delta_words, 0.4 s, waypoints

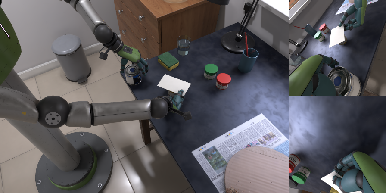R 98 766 588, 46 9 88, -1 100 -9, 0, tips 15 43 123, 23 56 125, 6 55 125, -11 42 57, -22 41 52. L -109 764 723, -1 100 0, -99 0 14, 94, tips 15 8 124, 23 -102 126, 7 -101 125, -10 -40 66, -21 -39 60. Camera 823, -6 80 60, 100 7 0

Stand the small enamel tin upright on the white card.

R right 0 tipnear 1 ccw 1 open 1t500501500i500498499m500499500r500500500l500500500 L right 0 ccw 1 close 12t500492500i500507500m500508500r500500500l500500500
